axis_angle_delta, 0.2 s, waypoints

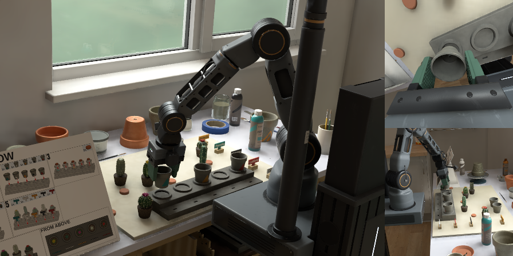R 332 258 121, 20 -5 -98, -21 -98 0, 55. Base. Camera -858 1238 846, 69 -63 -35, -65 -75 7

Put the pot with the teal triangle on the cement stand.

position: -0.2 -0.1 -1.1; rotation: 0.11 0.25 -0.96 0.6; gripper: 4.5
base: 0.0 0.0 0.0
